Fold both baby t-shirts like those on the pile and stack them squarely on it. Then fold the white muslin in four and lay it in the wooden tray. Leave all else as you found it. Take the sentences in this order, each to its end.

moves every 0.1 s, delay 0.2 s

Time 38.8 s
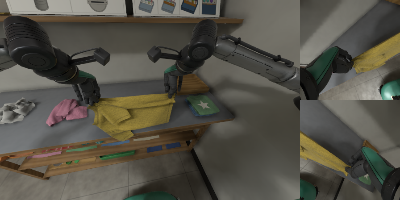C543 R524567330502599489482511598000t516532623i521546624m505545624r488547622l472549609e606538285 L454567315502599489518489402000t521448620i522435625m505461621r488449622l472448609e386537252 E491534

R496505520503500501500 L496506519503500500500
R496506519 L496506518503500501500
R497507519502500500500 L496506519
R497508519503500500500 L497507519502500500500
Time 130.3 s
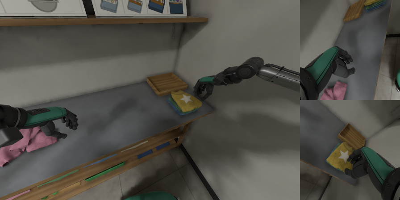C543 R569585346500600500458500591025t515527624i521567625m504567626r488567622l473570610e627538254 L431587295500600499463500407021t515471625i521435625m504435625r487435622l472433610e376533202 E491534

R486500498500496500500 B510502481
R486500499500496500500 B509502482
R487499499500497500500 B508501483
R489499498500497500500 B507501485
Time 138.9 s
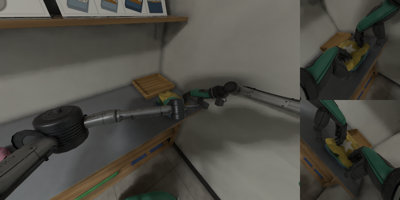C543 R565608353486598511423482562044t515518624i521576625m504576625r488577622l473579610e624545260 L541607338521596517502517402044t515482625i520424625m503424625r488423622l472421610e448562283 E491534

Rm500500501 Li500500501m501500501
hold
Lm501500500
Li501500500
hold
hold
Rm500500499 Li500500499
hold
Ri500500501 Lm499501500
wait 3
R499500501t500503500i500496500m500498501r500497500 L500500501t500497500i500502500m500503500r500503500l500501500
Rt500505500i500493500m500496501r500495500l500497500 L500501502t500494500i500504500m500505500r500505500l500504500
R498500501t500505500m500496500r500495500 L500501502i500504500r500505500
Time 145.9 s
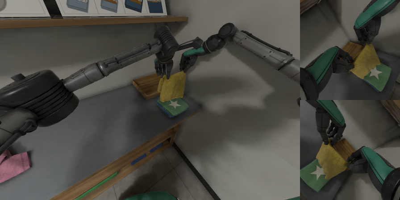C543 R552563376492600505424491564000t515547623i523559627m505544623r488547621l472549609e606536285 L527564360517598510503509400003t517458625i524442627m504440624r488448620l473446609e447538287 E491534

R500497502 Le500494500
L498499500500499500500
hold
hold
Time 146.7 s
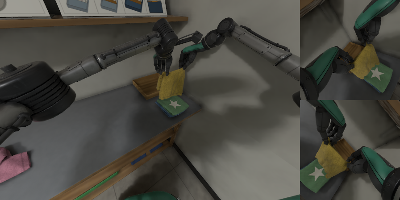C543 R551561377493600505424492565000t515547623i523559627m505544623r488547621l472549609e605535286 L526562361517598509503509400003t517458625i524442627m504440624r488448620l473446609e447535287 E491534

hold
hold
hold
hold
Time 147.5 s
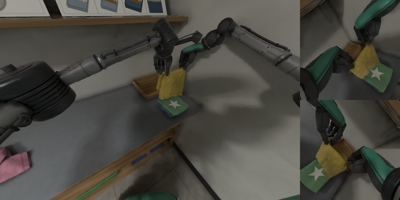C543 R551561377493600505424492565000t515547623i523559627m505544623r488547621l472549609e605535286 L526562361517598509503509400003t517458625i524442627m504440624r488448620l473446609e447535287 E491534

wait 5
R500500503 L498501502
R498500506 L496501506e500495500
R496501510501500500500 L494501510e499491499
R494501513 L492500512501500500500e498493499
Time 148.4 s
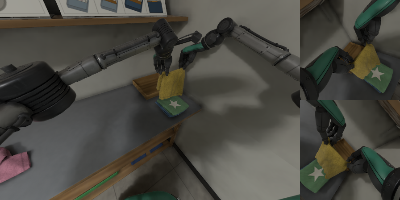C543 R550561378493600505424492565000t515547623i523559627m505544623r488547621l472549609e604535287 L526562362517598509503508400003t517458625i524442627m504440624r488448620l473446609e447534287 E491534

R492501515501501501500 L492500514502500500500e499494499
R492501516502501501500 L491502516e500492499
R493503516502501501500 L491502516502500500500e500491499
R493503515 L492502514e500492499
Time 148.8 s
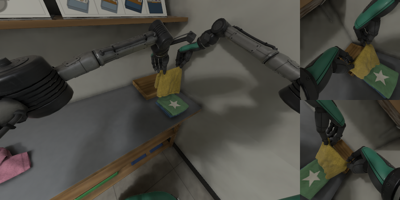C543 R547562384492599506425490565000t515547623i523559627m505544623r488547621l472549609e598535291 L523562368517598510503510401003t517458625i524442627m504440624r488448620l473446609e448531286 E491534

R494502512502501501500 L492501512502500500500e499496499
R495503509 L493503509502500501500e500501500
R497503507502500501500 L495504507502500501500e500502500
R498506505502500501500 L497506504
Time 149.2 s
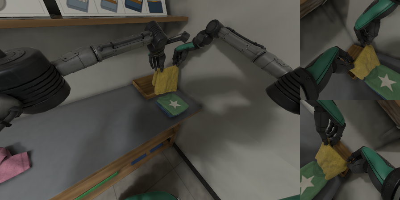C543 R544563390491599508426488566000t515547623i523559627m505544623r488547621l472549609e593535294 L520563374517598513503513401002t517458625i524442627m504440624r488448620l473446609e448529286 E491534

R499510504502500501500 L497511503502500500500
R499515503501500501500 L497515503
R500518502501500502500 L498518502502500500500
R500517501 L498518501
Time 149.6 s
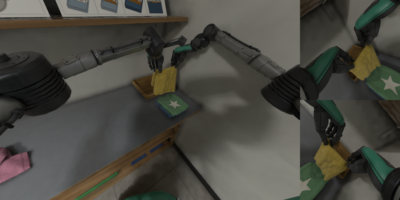C543 R543567392489599510426485565000t515547623i523559627m505544623r488547621l472549609e592538295 L519567376517597515502515401002t517458625i524442627m504440624r488448620l473446609e447531286 E491534

R501513500501500501500 L499514499502500500500
R502508498502500501500 L500509498
R504505495 L502506495502500501500
R506503491501501501500 L504504492
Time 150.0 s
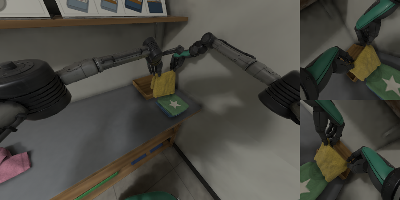C543 R543573392487598512426483565000t515547623i523559627m505544623r488547621l472549609e594541294 L519573376517597517502517402002t517458625i524442627m504440624r488448620l473446609e446534286 E491534

R509503488501501502500 L506503489501500500500
R510503486 L507503487501500500500
R510502484501500501500e520500486 L509503485502500500500
R510503484501501501500e520499484 L509502484
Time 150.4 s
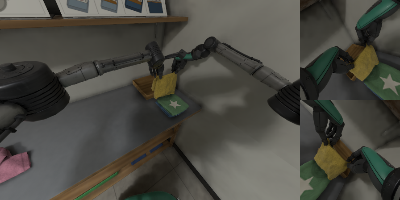C543 R546574388485598513427480565000t515547623i523559627m505544623r488547621l472549609e600543289 L521574372517597520502520402002t517458625i524442627m504440624r488448620l473446609e444535286 E491534

R510503484501501501500 L508502484501500500500
R510503484501500501500 L508503486502500500500
R509506485501500502500 L508506486
R509506487501501502500 L508505487501500500500
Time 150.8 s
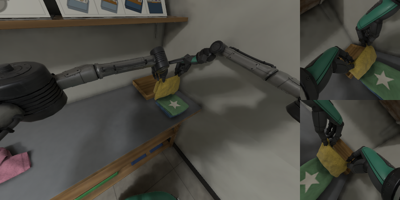C543 R549575381484598515428478566000t515547623i523559627m505544623r488547621l472549609e608543283 L525576366517596522502522403002t517458625i524442627m504440624r488448620l473446609e443535286 E491534

R509507486501501502500 L507507487502500501500
R509508486 L508508486
R509510485501500501500 L508509485502500500500
R509510486502500502500 L508510486502500500500
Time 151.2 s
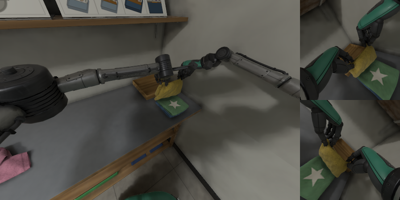C543 R553578376482597517429475566000t515547623i523559627m505544623r488547621l472549609e614544277 L528579360516595525502525403002t517458625i524442627m504440624r488448620l473446609e443536286 E491534

R509512486 L507511486502500500500
R509512486501501502500 L508511486502500500500
R508512486501501502500 L507512487502500500500
R509512486 L507512487502500500500
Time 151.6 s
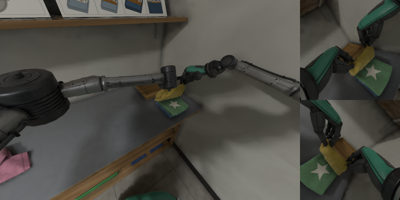C543 R556583370480596520430472566000t515547623i523559627m505544623r488547621l472549609e619545270 L532583354517595528503528404002t517458625i524442627m504440624r488448620l473446609e443539286 E491534

R509513486501500501500 L507512487502500500500
R509515486502501502500 L507514487
R508516486 L507516487502500501500e505505500
R508516487501500502500 L508515487e506504500
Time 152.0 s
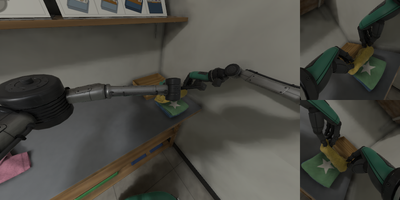C543 R560589364478595522431469566000t515547623i523559627m505544623r488547621l472549609e623545264 L535589349517594530503530405002t517458625i524441627m504440625r488448620l473446609e445542286 E491534

R508516488501500502500 L507514489502500500500
R507515489501501501500 L505514491502500500500e503514499
R505513491501501501500 L504514491e502517498
R504512492501501501500 L503512492501500500500e501516498
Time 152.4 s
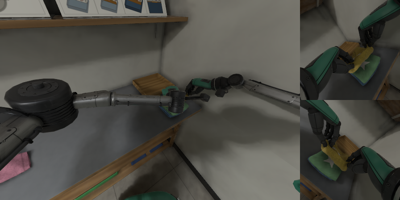C543 R563595360476594524433467566000t515547623i523559627m505544623r488547621l472549609e625545258 L538595344516593534502534406002t517458625i524441627m504440625r488449620l473446609e447546286 E491534

R504511493501501501500 L503510494502500500500e501514497
R504511494501501501500 L503510494e502514497
R504509495 L503509495501500500500e501513497
R503510495501500501500 L502509496501500500500e501513497
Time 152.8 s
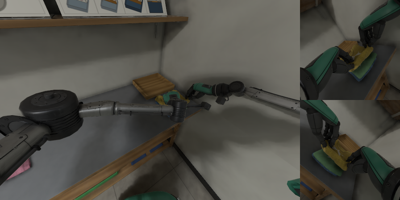C543 R565601357475593526434464566000t515547623i523559627m505544623r488547621l472549609e626544256 L540601341516592535502535407002t517458625i524441627m504440625r488449620l473446609e448552285 E491534

R502507497 L501507498e500512497
R501505498 L500505498501500500500e499510497
R500504499500501500500 L500504498e499510497
R500502499 L499502499e499509497
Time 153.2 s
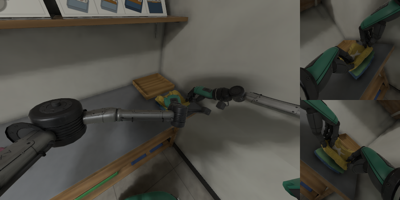C543 R565603356474593526434463566000t515547623i523559627m505544623r488547621l472549609e626545255 L540603340516592536502537407002t517458625i524441627m504440625r488449620l473446609e448557284 E491534

L499501500
hold
hold
hold
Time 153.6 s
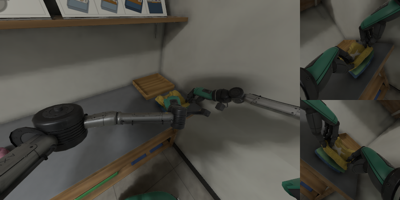C543 R565604356475593527435463566000t515547623i523559627m505544623r488547621l472549609e626545255 L540604340516592537502537407002t517458625i524441627m504440625r488449620l473446609e448560283 E491534

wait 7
R500502500500500501500t505530483 L500502500501500500500i496524490
R500504501t504522488i497479491m500499499r499504501l500503501 L500504500t502472485i496519492m500506497r500498501l499497500e500508498
Rt501501497i498493496m499511502r499511501l499511501 L501504500t500493495i498506496m500500499r499491501l500493500e500509497
R500502500t500482502i498507499m500517503r500515501l499519501 L500503500t500512500i501495499m500495501r500491501l500488500
Rt500478503i498508499m499521503r500516500l500514500 Lt499516500i500492499m500494501r500487501l500491500
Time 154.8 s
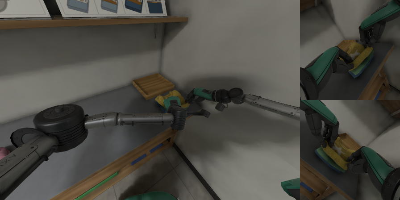C543 R565605356474593527435463566000t515547623i523559627m504545623r487549622l472550610e626545255 L540605340517591537502538407003t515458624i520440627m504439624r488448620l472444609e449562282 E491534

Rt500477502i498507498m500517502r501510499 Lt499517500i500492499m500494501r500490501l500492500
R500500499t500489501i499504499r500506499l501504499 L500499499t499510500r500493501l500495500
R500500498t500498500i500501500l501503499 L500499498t500503500i500499500m500499500
R501499498r500502500 L500499498t500499501
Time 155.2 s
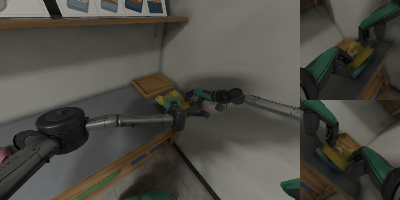C543 R565606356474593527435463566025t515526624i521567625m504566625r487565622l472566610e626545255 L540606340516591537503538407025t515473624i521433625m504433625r488434622l472433609e449562282 E491534

R502498498 L500499497
R503498496i500499500 L500498494
R505497493 L501496492499501500500t500499500
R507494492499500498500 L501494489498501500500
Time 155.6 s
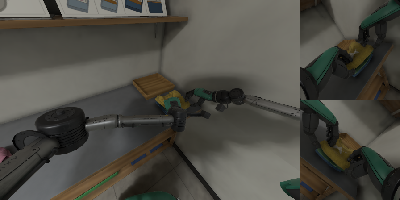C543 R566605355474593527435463566026t515526625i521567626m504567625r487567622l472569609e627545254 L541605339517591538503538407026t515474625i521433625m504433625r488432622l472431609e448563282 E491534

R507492491497500497500 L501492487497500500500
R506491492497499497500 L499491488496500500500
R505491494497499497500 L498491490495500500500
R502491497497500497500 L496491493495500500500
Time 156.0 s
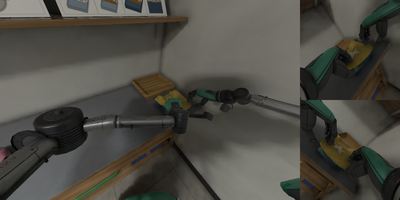C543 R569603351476594524434466567026t515526625i521567626m504567625r487567622l472569609e628542251 L541603334517592534502535406026t515473625i521433625m504433625r488432622l472431609e447562282 E491534

R500490500497500497500 L495489495495500500500
R499488501496500497500 L494488497495500500500
R499487501496501496500 L495487497495501500500e495491503
R499486501496501496500 L495487497494502501500
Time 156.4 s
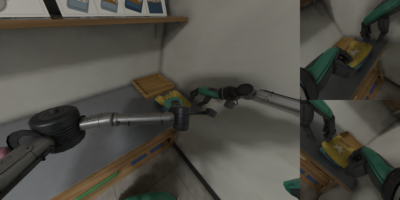C543 R570599350480596520432472568026t515526625i521567626m504567625r487567622l472569609e628541251 L539599331517595528502528404026t515473625i521433625m504433625r488432622l472431609e445561283 E491534

R499485501495501495500 L494485497493502501500
R499483502495501495500 L494484497493502501500
R498483502495502495500 L494483497493502501500
R498482503494502494500 L494482497492502501500
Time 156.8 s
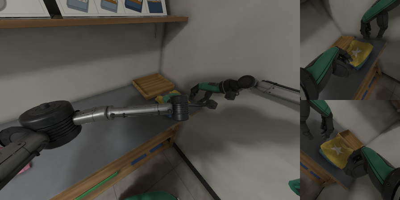C543 R570593350487598513432481571026t515526625i521567626m504567625r487567622l472569609e627541253 L536593329516597518499519402026t515473625i521433625m504433625r488432622l472431609e443557284 E491534

R498482503494501494500 L494481497491502501500
R497480503494501494500 L493480497491503501500
R497481503494502494500 L494481497492503501500
R498487502496501496500 L496488499495502501500
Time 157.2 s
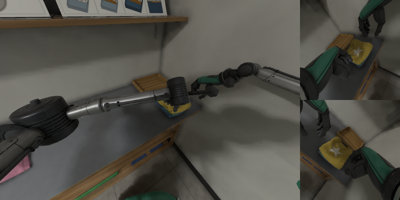C543 R569585351495600505433493574026t515526625i521567626m504567625r487567622l472569609e625542258 L534585328515599506496507400025t515473625i521433625m504433625r488432622l472430609e441554284 E491534

Re498496505
L500499499
hold
R500500500
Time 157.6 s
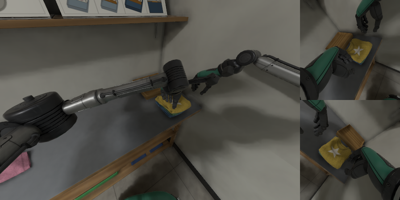C543 R569581352500600500434500575026t515526625i521567626m504567625r487567622l472569609e624541261 L532581327514599499493500400025t515473625i521433625m504433625r488432622l472430609e441552285 E491534

hold
hold
L500500501
L500501501
hold
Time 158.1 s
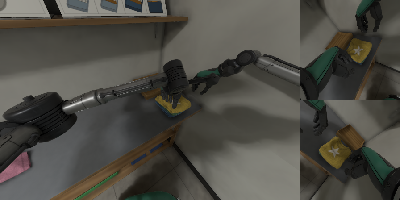C543 R569581352500600500434500575026t515526625i521567626m504567625r487567622l472569609e624541261 L532581327514599500493501400025t515473625i521433625m504433625r488432622l472430609e441552285 E491534

hold
hold
B499502502
B496508507
B491516515
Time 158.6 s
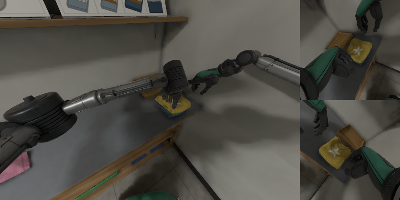C543 R569581352500600500434500575026t515526625i521567626m504567625r487567622l472569609e624541261 L532581327514599499493500400025t515473625i521433625m504433625r488432622l472430609e441552285 E491534

B485524524
B480532531
B477538536
B474542541
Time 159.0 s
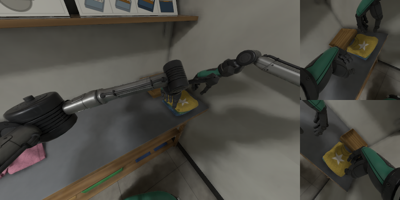C543 R569581352500600500434500575026t515526625i521567626m504567625r487567622l472569609e624541260 L532581327514599499493500400025t515473625i521433625m504433625r488432622l472430609e441552284 E491534

B472545545
B471547547
B470548547
B471547546
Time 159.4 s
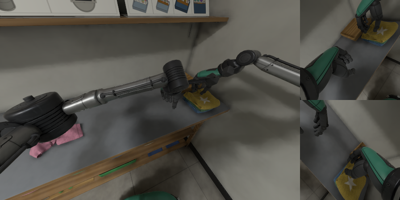C543 R569581352500600500434500575026t515526625i521567626m504567625r487567622l472569609e624541261 L532581327514599499493500400025t515473625i521433625m504433625r488432622l472430609e441552284 E491534

B473544543
B475539539
B479534534
B483528528
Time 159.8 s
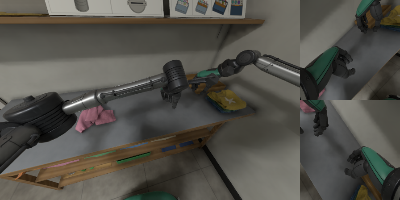C543 R569581352500600500434500575026t515526625i521567626m504567625r487567622l472569609e625541261 L533581327515599500493501400025t515473625i521433625m504433625r488432622l472430609e442552285 E491534

B488521520
B493512512
hold
hold
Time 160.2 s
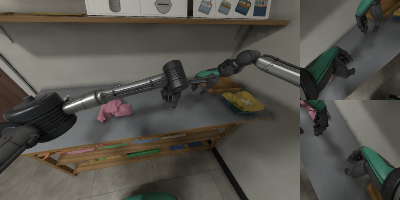C543 R569580352500600501434500575026t515526625i521567626m504567625r487567622l472569609e625541262 L533581327515599500493501400025t515473625i521433625m504433625r488432622l472430609e442553285 E491534

hold
hold
hold
hold
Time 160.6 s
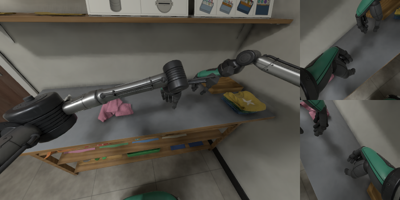C543 R569581352500600500434500575026t515526625i521567626m504567625r487567622l472569609e624541261 L532581327514599499493500400025t515473625i521433625m504433625r488432622l472430609e441552284 E491534

hold
hold
L495499500
R499499499500501500500 L489498499
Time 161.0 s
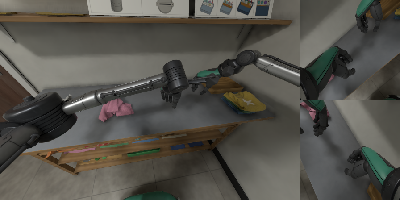C543 R569581352500600500434500575026t515526625i521567626m504567625r487567622l472569609e624541261 L532581327514599500493501400025t515473625i521433625m504433625r488432622l472430609e441552285 E491534

R498498498500502500500 L482498499500499501500
R498498498500503500500 L477498499500499502500
R497498498500504500500 L471497499500499502500
R495498498500504500500 L466497500500499502500
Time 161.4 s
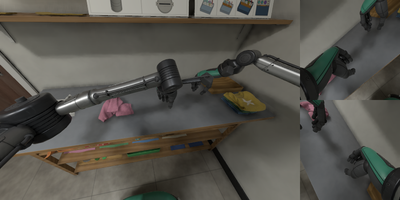C543 R568580352500600500436500577026t515526625i521567626m504567625r487567622l472569609e625541261 L525581327513599500494501400025t515473625i521433625m504433625r488432622l472430609e435553284 E491534

R492499497500504500500 L463497500500499502500
R490499497500504500500 L462497499499499502500e470497490
R489499497500504500500 L462498499499498502500e470496489
R489499497500504500500 L463497499500498502500e471497488
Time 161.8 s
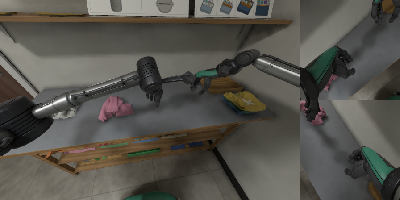C543 R565580351500600500441500580026t515526625i521567626m504567625r487567622l472569609e624540260 L510580327510599500496500400025t515473625i521433625m504433625r488432622l472430609e423553280 E491534

R488500497500504500500 L463498499500498502500
R486499497500504500500 L462498500500498502500
R485499497500504500500 L462499500499498502500
R485500497500504500500 L462499499499498502500
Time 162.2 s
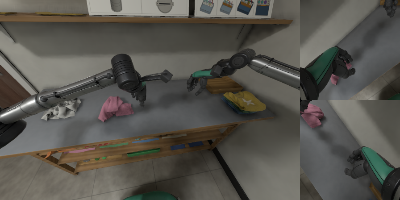C543 R560580349500600500446499584026t515526625i521567626m504567625r487567622l472569609e624541262 L493579327508600501499501400025t515473625i521433625m504433625r488432622l472430609e410552274 E491534

R485500497500504500500 L461499499500498502500
R485500497500504500500 L461499500500498502500e473495478
R483500497500504500500 L461500500500498501500
R481500497500504500500 L461500500500498501500
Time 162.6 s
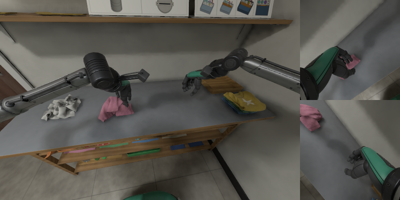C543 R554580348500600500451499587026t515526625i521567626m504567625r487567622l472569609e622541265 L477578327505600500502500400025t515473625i521433625m504433625r488432622l472430609e399551265 E491534

R478500497500504500500 L461501499499497501500
R476500497500504500500 L461500499499497502500
R473501496500504500500 L460501500500497502500
R471502496500504500500 L460501500500497501500
